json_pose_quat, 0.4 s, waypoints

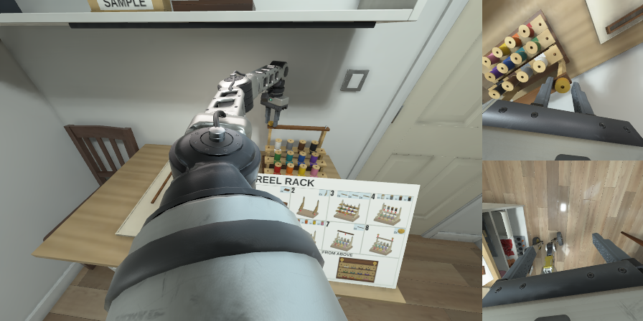R 386 -315 264, 0 0 -100, 0 -100 0, 110. L 308 730 238, 0 0 -100, -51 86 0, 36. Base. Head 80 39. Camera 55 84 564, 13 77 -63, 98 -17 0
{"right": {"position": [0.386, -0.315, 0.264], "rotation": [0.000, 1.000, -0.001, 0.000], "gripper": 0.110}, "left": {"position": [0.308, 0.730, 0.238], "rotation": [0.000, -0.262, 0.965, 0.002], "gripper": 0.036}, "base": [0.000, 0.000, 0.000], "head": [1.397, 0.681]}

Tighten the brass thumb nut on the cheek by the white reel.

{"left": {"rotation": [0.001, -0.167, 0.986, 0.002], "gripper": 0.000}, "head": [1.395, 0.681]}
